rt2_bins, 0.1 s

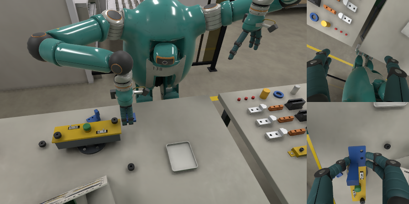R 426 -223 990, 3 -1 -100, 100 -1 3, 33, tips 0 -26 144, 12 25 146, -12 25 146. L 300 270 1152, 1 0 -100, 42 -91 1, 126, tips 0 75 145, 12 -74 147, -12 -74 147. Base. Camera 918 -227 1548, -70 15 -70, 19 98 2

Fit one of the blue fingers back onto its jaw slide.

0 128 109 137 128 128 128 218 128 128 128 128 128 128 128 128 128 128 128 128 128 128 128 0 128 128 128 128 128 128 128 128 128 128 128 128
